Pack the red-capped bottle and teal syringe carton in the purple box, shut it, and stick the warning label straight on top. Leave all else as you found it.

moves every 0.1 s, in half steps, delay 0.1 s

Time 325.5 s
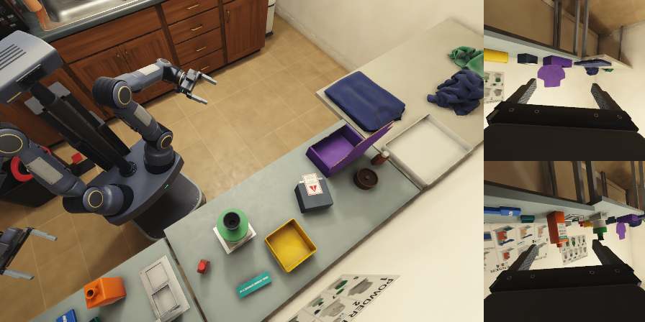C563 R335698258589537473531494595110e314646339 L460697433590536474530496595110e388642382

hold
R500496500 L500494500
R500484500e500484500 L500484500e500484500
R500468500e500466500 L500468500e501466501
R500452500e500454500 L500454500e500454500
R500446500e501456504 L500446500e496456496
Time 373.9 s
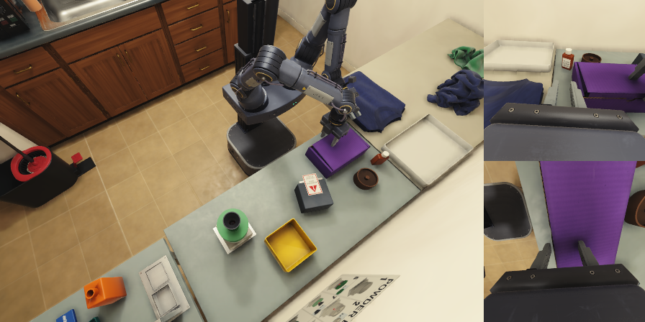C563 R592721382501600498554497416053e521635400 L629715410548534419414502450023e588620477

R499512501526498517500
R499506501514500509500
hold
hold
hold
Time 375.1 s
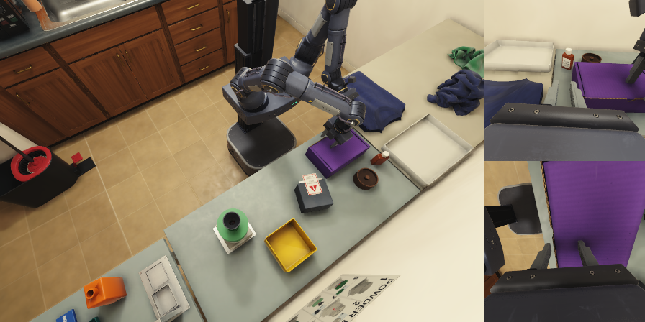C563 R592722382493599512554514417053e525639397 L629715410548534419414503450023e588620478

R495438497489504499500 L494472478536524492500
R486424491476508494497 L492468473546534491500
R463436471458514492500 L489466464553544490494
R442462453444518488500 L491468463554548492489
R430484439437520484500 L493470458554552492500
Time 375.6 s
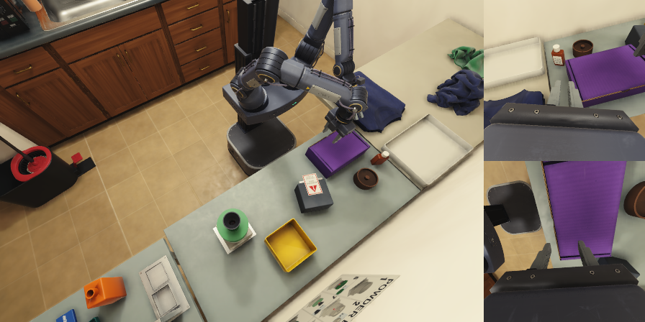C563 R587708378496600491548494413053e514629407 L627708402529560426405523481008e592616497

R429500435436520479494 L494472460550554493493
R432512435436520479500 L493474456547558496500e560518462
R439516437440518478500 L489478454542562503500e544522435
R448516442448514477500 L486484448539566505500
R458518446455510479500 L489490448536568508500
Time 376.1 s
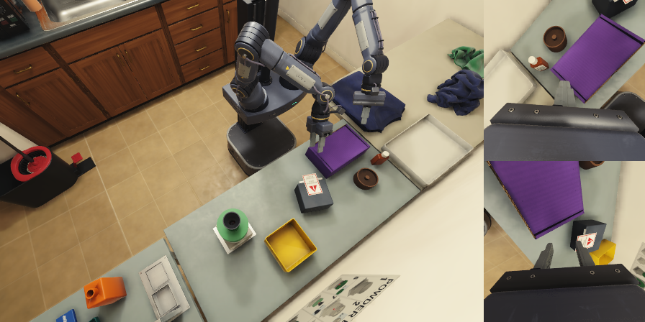C563 R570709361508579440527440425045e502621418 L626701390499587450411522540000e606621486

R470518449457510479500e516506491 L489498451532566509500
R479518452461508481500 L491504457525558510500
R488514460468506483500 L493506468518546511500
R496508471475504487500 L496506480511532509500
R500502484485502492500 L496502493504516504500
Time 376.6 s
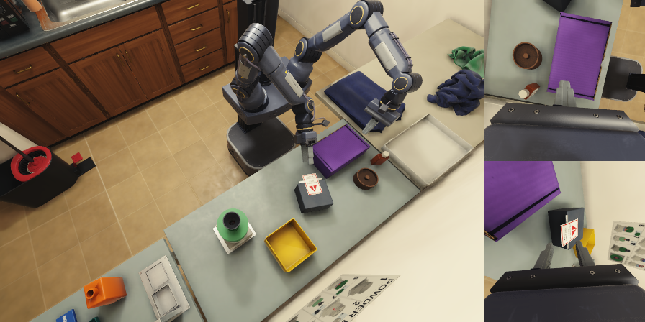C563 R564714348514552416510415449045e508624414 L624702378472594480444501583000e614634463

hold
hold
L499498501500500500500
hold
hold
